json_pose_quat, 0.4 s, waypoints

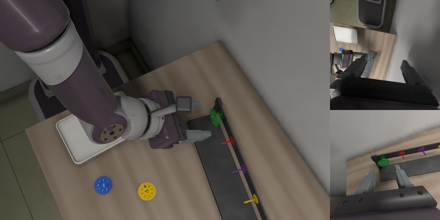R 438 146 102, 18 77 -62, 97 -22 0, 54. L 315 269 312, 0 0 -100, 0 100 0, 94. Camera 585 -56 720, -29 24 -93, 49 87 7
{"right": {"position": [0.438, 0.146, 0.102], "rotation": [0.273, -0.703, -0.560, -0.343], "gripper": 0.054}, "left": {"position": [0.315, 0.269, 0.312], "rotation": [0.001, 0.000, -1.000, 0.001], "gripper": 0.094}}

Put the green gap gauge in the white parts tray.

{"right": {"position": [0.442, 0.173, 0.089], "rotation": [0.284, -0.687, -0.578, -0.338]}, "left": {"rotation": [0.001, 0.000, -1.000, 0.000]}}
